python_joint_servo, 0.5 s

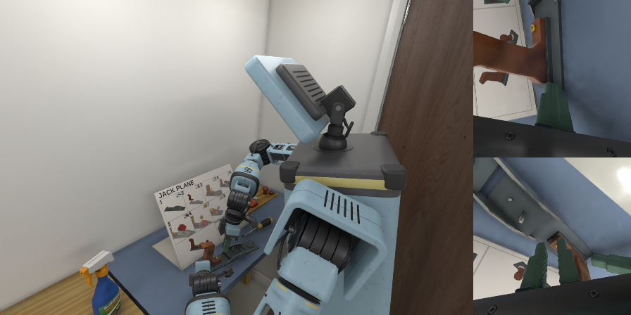R joints 90 26 -109 119 -120 69 -109, 339 -53 71, 15 12 -98, -50 86 3, 14. L joints 26 40 -55 113 -143 33 -92, 381 59 20, 44 -69 -57, -31 48 -82, 0. Torso joints 508. Base. Camera 20 701 760, 34 -87 -36, -92 -38 6
right.servo_j([1.568, 0.454, -1.905, 2.081, -2.095, 1.202, -1.908])
right.gripper.move(0.014)
left.servo_j([0.445, 0.695, -0.958, 1.973, -2.501, 0.581, -1.601])
left.gripper.move(0.000)
torso.move(0.508)
base.move(0.000, 0.000, 0.000)

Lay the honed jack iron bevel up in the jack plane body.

right.servo_j([1.513, 0.769, -1.878, 2.297, -2.083, 1.142, -1.712])
left.servo_j([0.445, 0.693, -0.961, 1.967, -2.501, 0.583, -1.602])
